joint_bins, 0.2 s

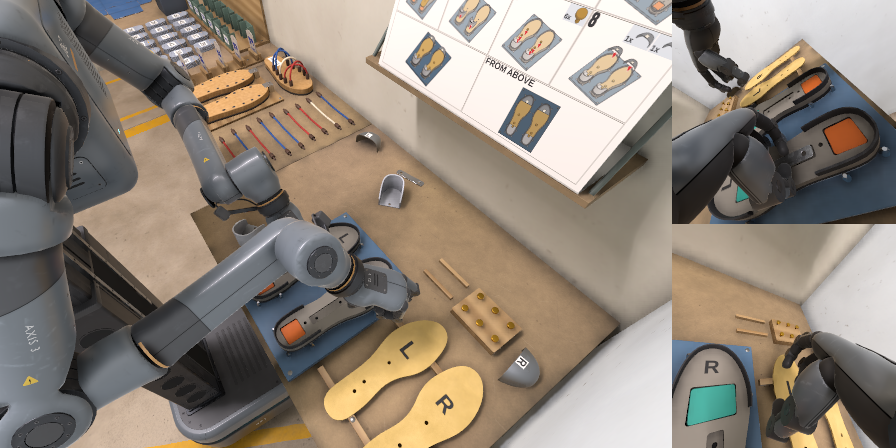R joints -32 22 -6 130 -8 -69 48, 374 -370 936, 0 1 -100, 83 -56 -1, 27, tips 18 16 108, 27 76 109, 6 44 75, -13 40 66. L joints 30 18 -85 105 17 -53 22, 296 -179 879, 0 0 -100, -25 97 0, 3, tips 17 -31 108, 25 -57 109, 6 -44 66, -13 -42 58. Torso joints 800. Base. Camera 199 -577 1529, 27 54 -79, 86 -51 -6

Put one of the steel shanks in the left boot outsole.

128 128 128 128 128 128 128 72 128 128 128 128 128 128 128 128 128 128 128 128 128 128 128 128 128 128 128 11 128 130 129 128 126 129 128 128 128 128 128 128 128 128 128 128
